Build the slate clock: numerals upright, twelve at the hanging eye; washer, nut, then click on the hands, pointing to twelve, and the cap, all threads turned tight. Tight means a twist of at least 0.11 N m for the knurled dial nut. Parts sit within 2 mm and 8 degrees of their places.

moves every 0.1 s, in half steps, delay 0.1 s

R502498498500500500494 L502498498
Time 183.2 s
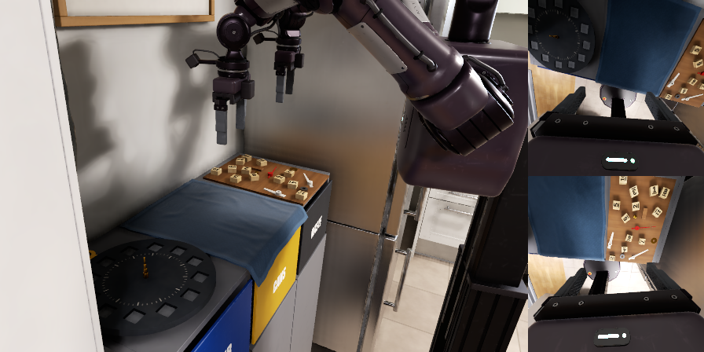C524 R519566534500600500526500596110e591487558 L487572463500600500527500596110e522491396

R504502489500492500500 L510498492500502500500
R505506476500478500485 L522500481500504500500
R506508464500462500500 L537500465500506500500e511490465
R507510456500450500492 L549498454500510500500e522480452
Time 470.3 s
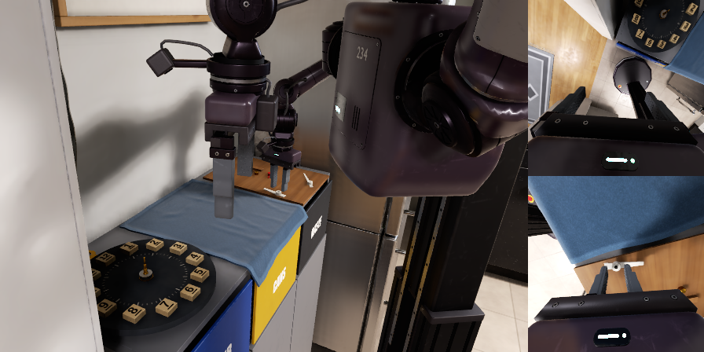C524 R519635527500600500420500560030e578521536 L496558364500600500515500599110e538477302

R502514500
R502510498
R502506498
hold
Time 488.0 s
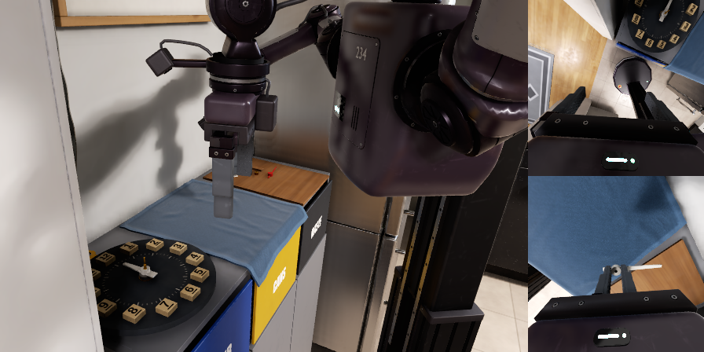C524 R479620515500600500447500585017e538520542 L495559364500600500515500599110e538477302

R452492394500480500500
R465494387500480500500
R472494383500482500500e408548465
R474494383500482500500e404536456
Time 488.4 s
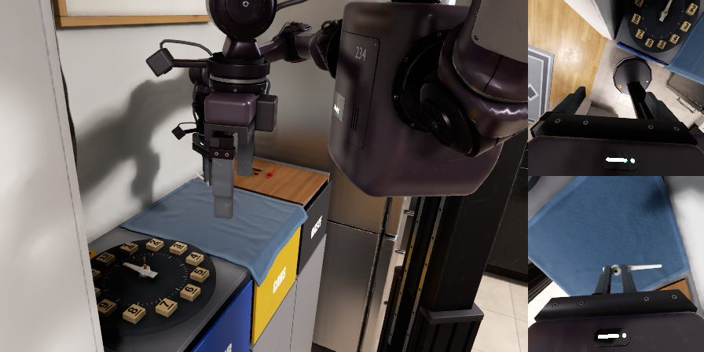C524 R469618491500600500435501576017e519532537 L496559364500600500515500599110e538477302

R472492383500480500500e400512448
R474492383500480500500e395492435
R474492383500480502500e400478428
R474494383500482502500e403466415
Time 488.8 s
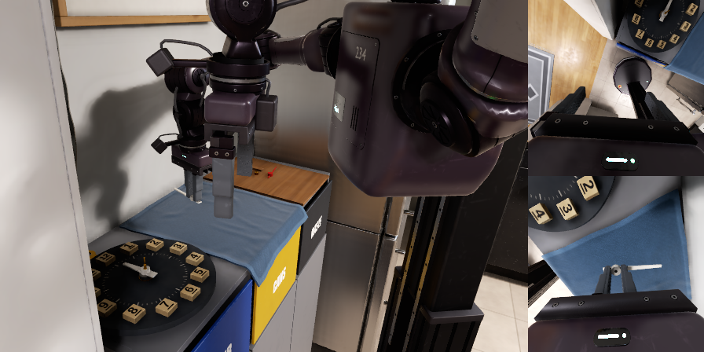C524 R462617465500600500424500565017e496531523 L496559364500600500515500599110e538477302

R474494383500482500500e408458401
R474492385500480500500e419448395
R475492387498480500500e436458389
R476494391498482500500e449464392
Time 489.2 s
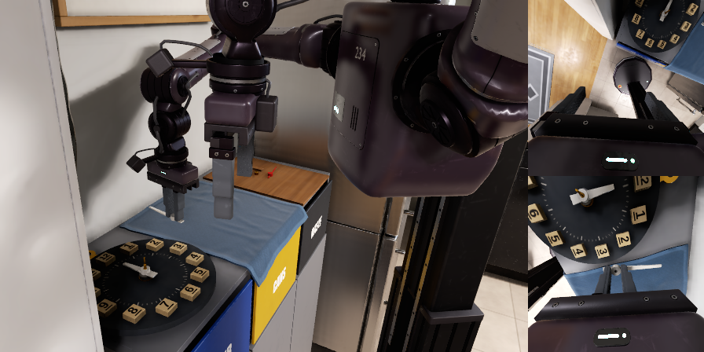C524 R455616440500600501415500553017e479521501 L496559364500600500515500599110e538477302

R480496400498484500500e463480398
R481498416500488500500
R485502432500492500500
R492510455
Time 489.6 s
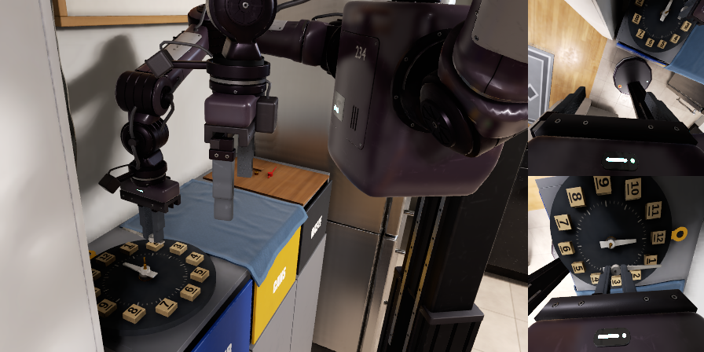C524 R450616418501600501410500544017e472519481 L496559363500600500515500599110e538477302

R497516476498498502500
R500510492
hold
hold
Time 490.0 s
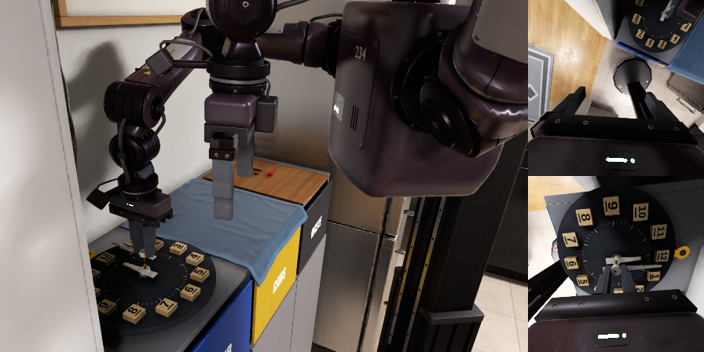C524 R449618413500600500409500542017e472521478 L496559363500600500515500599110e538477302

hold
R500500502
hold
R502504502
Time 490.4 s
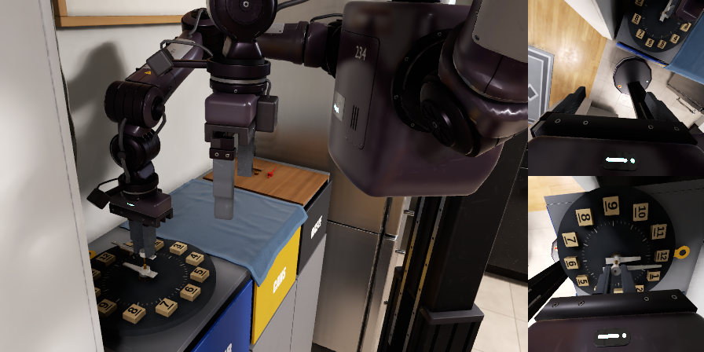C524 R449618413500600500409500542017e472521478 L496559363500600500515500599110e538477302

R502512502
R500518500
R500518500
R502516502
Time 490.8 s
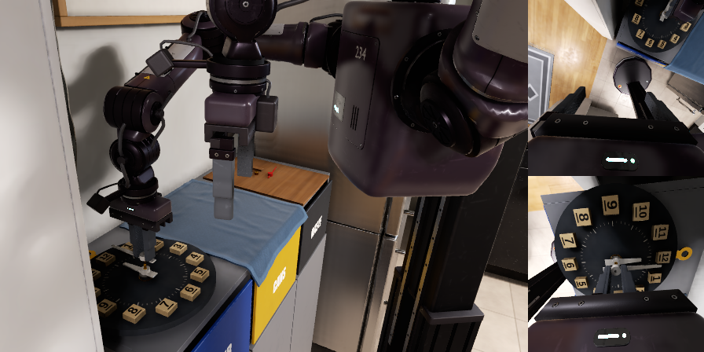C524 R449621413500600500409500542017e472522477 L496559363500600500515500599110e538477302

R502512502
R502508502
R502506502
R502506502
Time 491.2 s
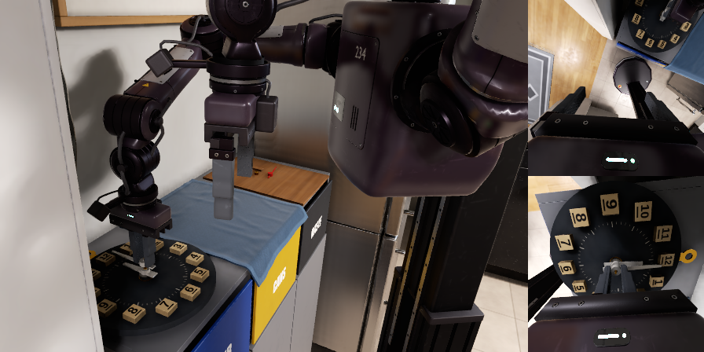C524 R449624413500600500409500542017e472524476 L496559363500600500515500599110e538477302

hold
hold
R503502503
R503498503
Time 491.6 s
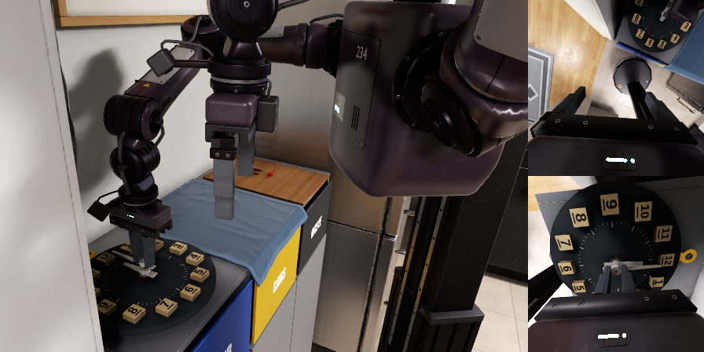C524 R449624413500600500409500542017e472524476 L496559363500600500515500599110e538477302

R503496503
hold
R505500503
R505502503
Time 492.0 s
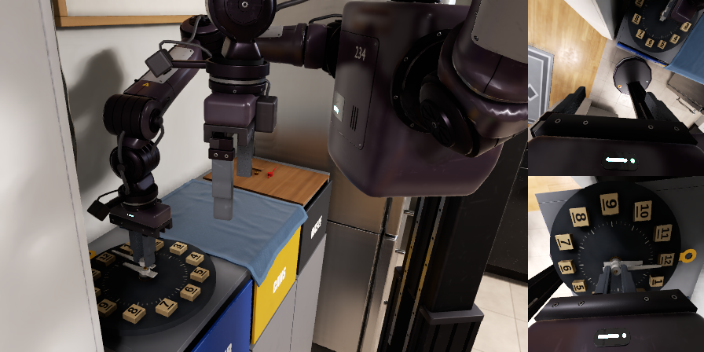C524 R449624413500600500409500542017e472524477 L496559363500600500515500599110e538477302

R502504502
R502506502
hold
hold
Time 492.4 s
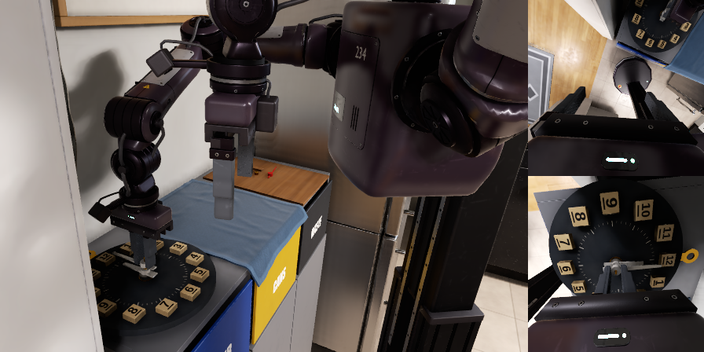C524 R449625413500600500409500542017e472525477 L496559363500600500515500599110e538477302

hold
hold
hold
R503498505
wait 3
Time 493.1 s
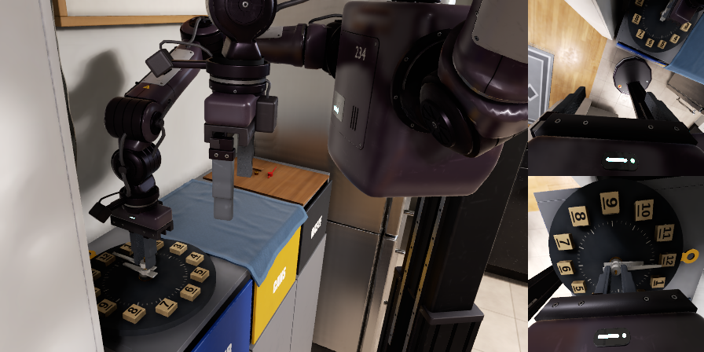C524 R449625413500600500409500542017e472525477 L496559363500600500515500599110e538477302

R501502506
R501504506
R503504505
R503506505
hold
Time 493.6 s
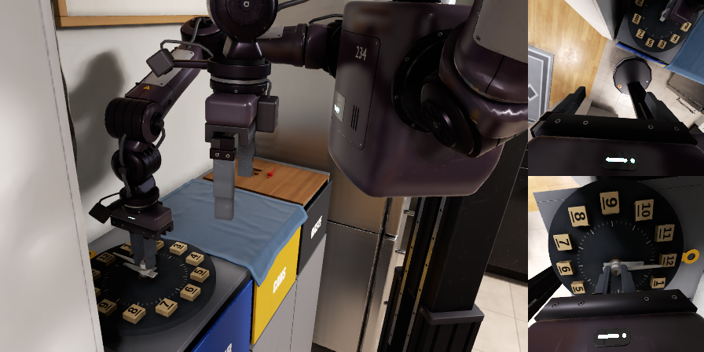C524 R449625413500600500409500542017e472525477 L496559363500600500515500599110e538477302

R503506505
R503508505
R503510505
R503516505
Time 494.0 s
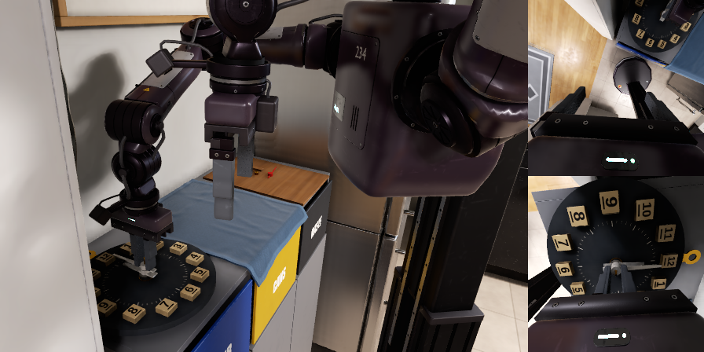C524 R449626413499600500409500542017e472525477 L496559363500600500515500599110e538477302

R503520505
hold
hold
R503510505e498500492
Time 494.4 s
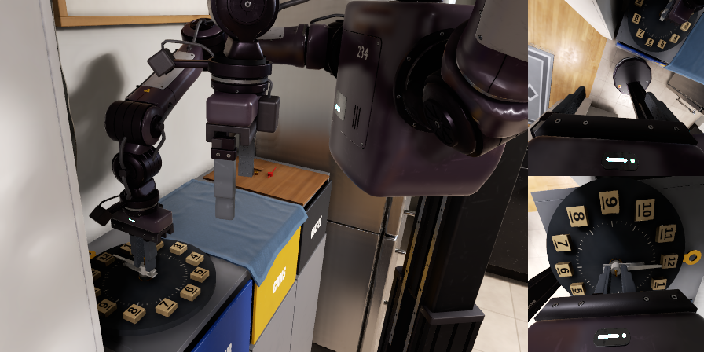C524 R449626413499600500409500542017e472526477 L496559363500600500515500599110e538477302

R504504507
R504500507
R503496505
R503494505
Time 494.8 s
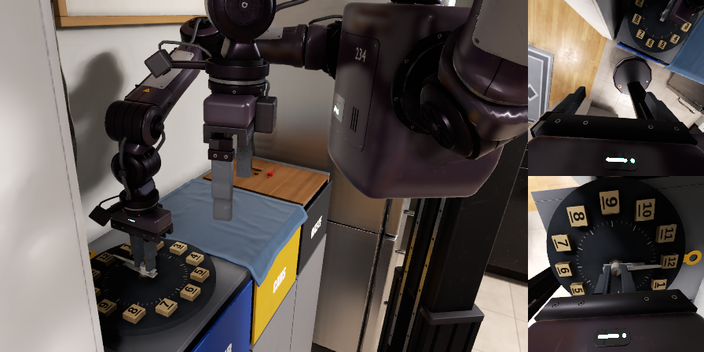C524 R449626413500600500409500542017e472525477 L495559363500600500515500599110e538477302

hold
hold
R503496505
R503498505502500500510
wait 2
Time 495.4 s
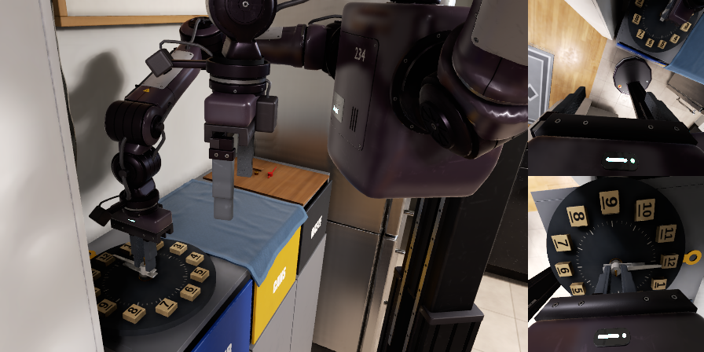C524 R449626413500600500409500542017e471525476 L496559363500600500515500599110e539477302

hold
R501496504
R500482502
R502462502
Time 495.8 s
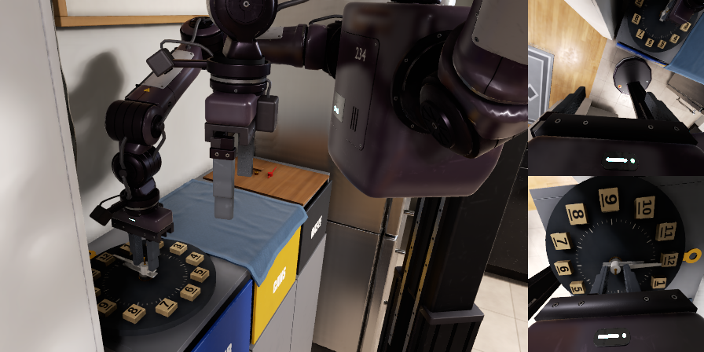C524 R449626414500600501409500542027e472524477 L496559363500600500515500599110e538477302

R505448511498502500500
R507446531500506500500
R514462562500514500500
R518484592500522500500e522476581
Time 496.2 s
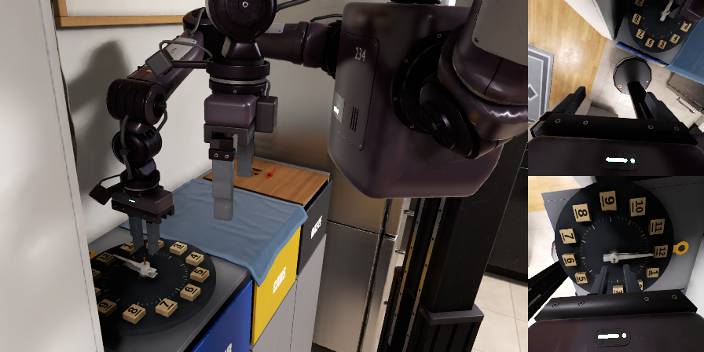C524 R450615418500600500411500545027e473519486 L496559363500600500515500599110e538477302

R520498610500526500500e531470585
R524504618500528500500e542484595
R524506620500530498500e551502599
R524504618500530498500e557506592
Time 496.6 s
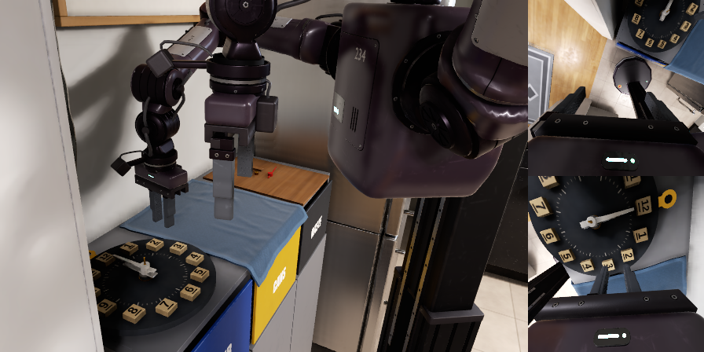C524 R454615443500600500422500563027e483516508 L496559364500600500515500599110e538477302

R524504616500528500500
R524506616502528500500
R524506618502530500500
R526504615500530500503
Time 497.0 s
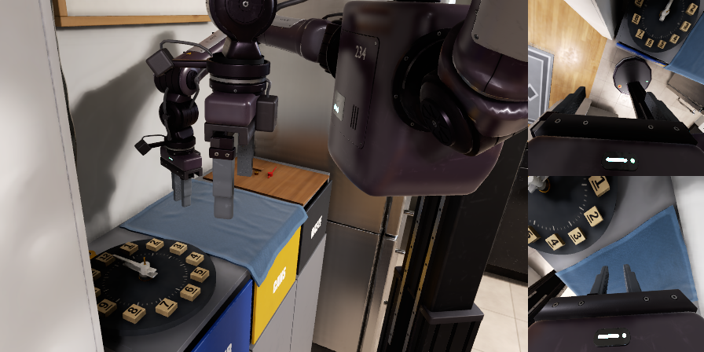C524 R459616469500600500438500579027e500518527 L496559364500600500515500599110e538477302

R529506614500528500500
R531506614502528500500
R539504610502530500500
R545504609500530502500
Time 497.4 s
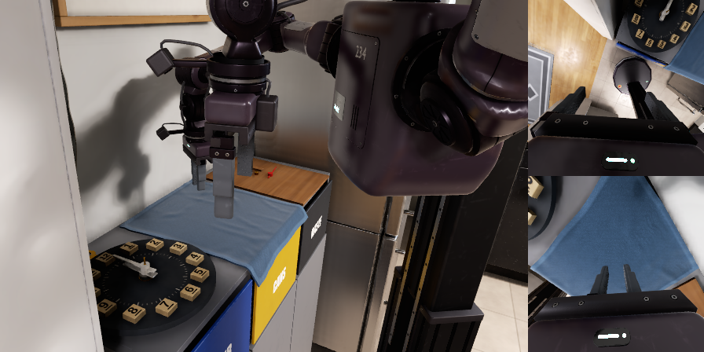C524 R466618495500600500458500591030e522523539 L496559364500600500515500599110e538477302

R555504602500528500500
R563504599502530500500
R568504595502530500500
R574506592500528500500e595498502
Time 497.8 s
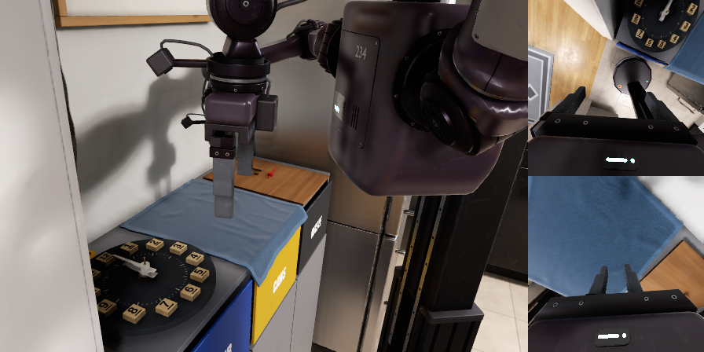C524 R478619518500600500480500598030e546527543 L496559364500600500515500599110e538477302

R573506590500528500500e583482496
R576504592502530500500e574478492
R574502592502530500500e569486487
R573504590502530500500e561494487
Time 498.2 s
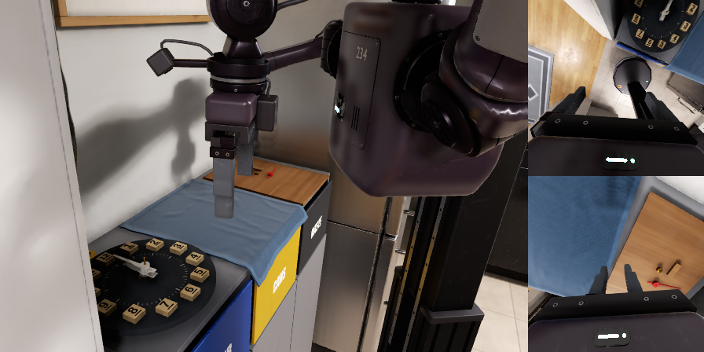C524 R495620539500600500503500600030e565524541 L496558364500600500515500599110e538477302

R570508585500528500500e548498485
R567514579500524500500
R553522564502520502500
R541528546502514500500
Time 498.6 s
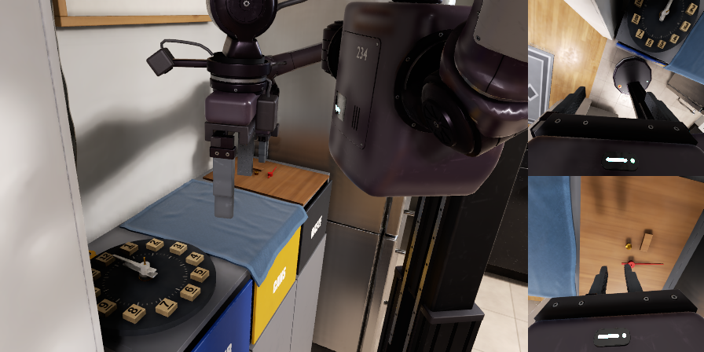C524 R508623556500600499521500598030e572523538 L496558364500600500515500599110e538477302

R522532526500508500500
R508532508500504500500
R502518500502502500500
hold
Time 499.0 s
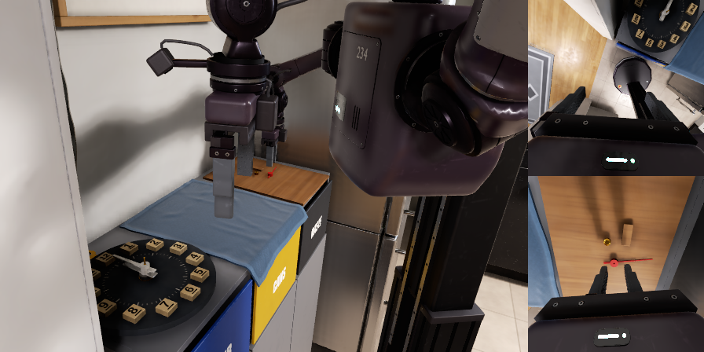C524 R513630563501600500528500596030e572523538 L496559364500600500515500599110e538477302

R503498497
hold
hold
hold
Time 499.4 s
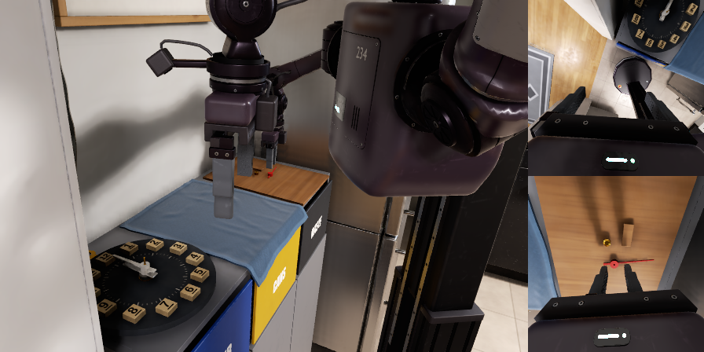C524 R513631563500600500528500596030e572523538 L496559364500600500515500599110e538477302

R499498496
hold
R501498496
hold
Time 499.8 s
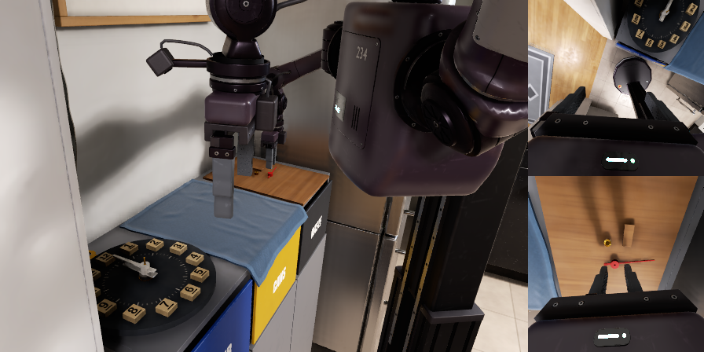C524 R513631563501600500528500596030e572523538 L496559364500600500515500599110e538477302

hold
hold
R503508497
R505518495
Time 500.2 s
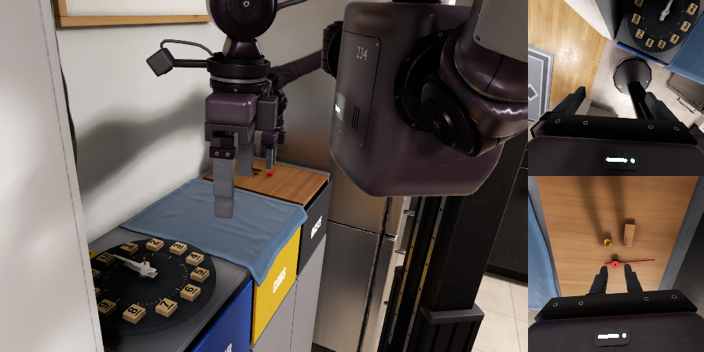C524 R513631563500600500528500596030e572524538 L496559364500600500515500599110e538477302

R503522497e492512502
R502520498
R502516498
R502514498
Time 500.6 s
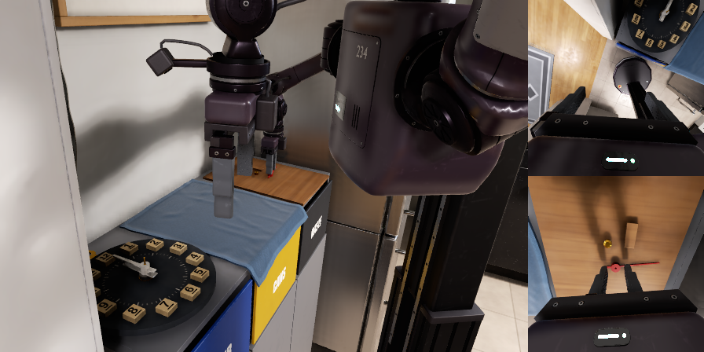C524 R514636562501600500528499596030e570525539 L496559364500600500515500599110e538477302

R502510498
R503506497
R502502500
hold
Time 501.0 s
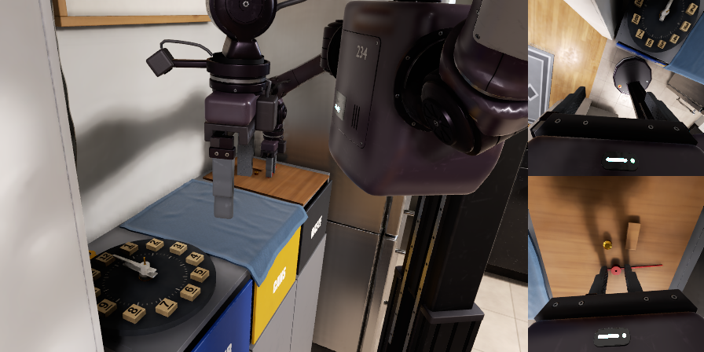C524 R513638562500600500528500596030e569526539 L496559364500600500515500599110e538477302

hold
R502498498500500500479
hold
hold
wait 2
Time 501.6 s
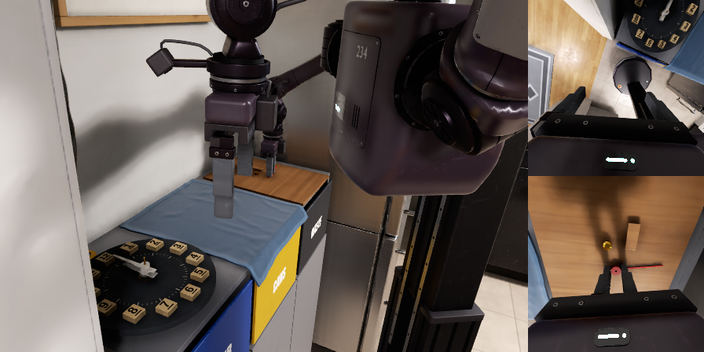C524 R513638562501600500528500596017e569526539 L496559364500600500515500599110e538477302

hold
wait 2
R504482499
R502464498
R498448490500498500500
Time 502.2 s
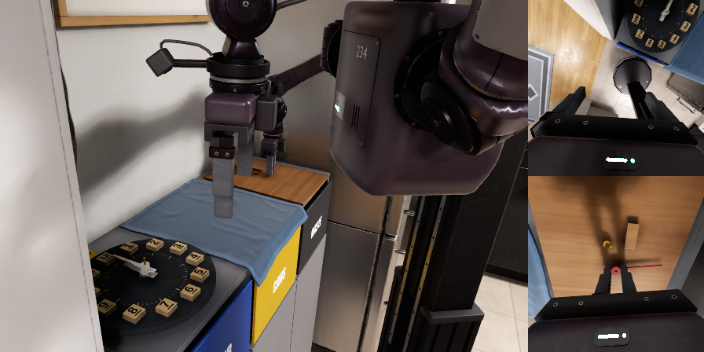C524 R513635562500600500528500596017e571525539 L496559364500600500515500599110e538477302

R487440480500494500500
R470446457500486500500
R450458433500480500500e483506508
R437474418500474500500
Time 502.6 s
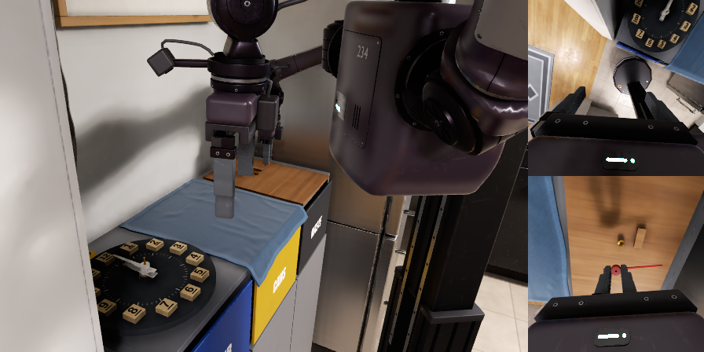C524 R506623553500600501519499598017e572523538 L496559364500600500515500599110e538477302

R429484409498470500500
R428490407498470500500
R428492407500472500500
R430492405500470500500
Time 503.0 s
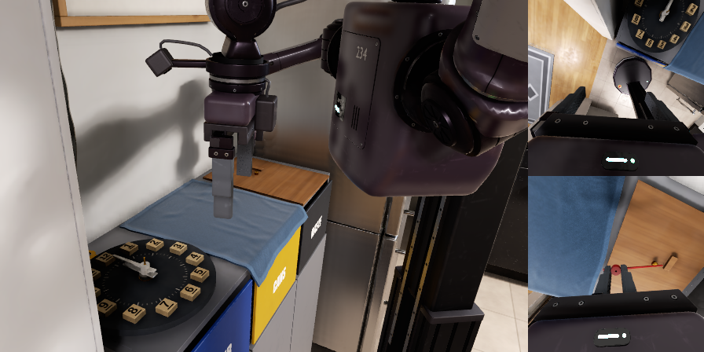C524 R490621533500600500496500600017e557524542 L495559364500600500515500599110e538477302

R430492405500470500500
R432494405500470500500
R435494402498470500500
R443492398498470502500
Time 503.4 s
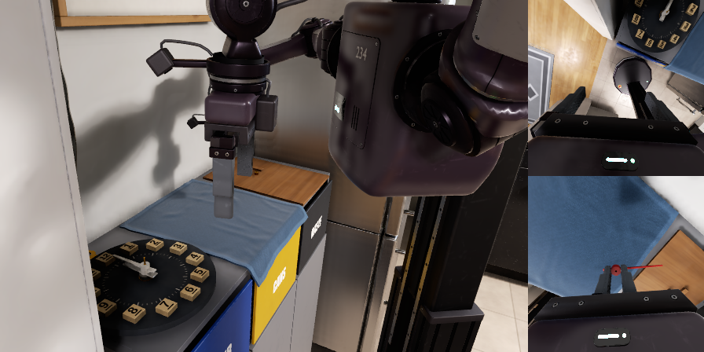C524 R474620512501600500473500596017e535525542 L496559364500600500515500599110e538477302

R450492394500470502500
R457492391500472500500e397500470
R465492387500472500500e399496461
R471492388500470500500e403496452
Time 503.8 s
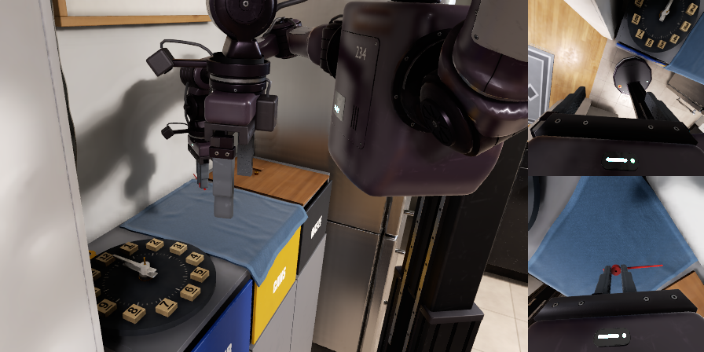C524 R464619491500600500455500589017e519525538 L496559364500600500515500599110e538477302

R478492384500470500500
R480492384498470500500
R480494384498470500500e412496425
R480492384498470500500e415482414 Le500500500
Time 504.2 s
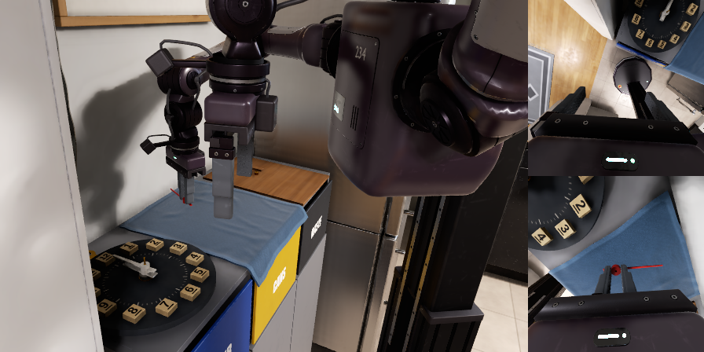C524 R458617462500600500433500574017e494524521 L496559364500600500515500599110e538477302

R480492384500470502500e422484409
R480492384500470502500e431484403
R481492385500472500500e441478392 Le494504501
R482494393500474500500e453484400
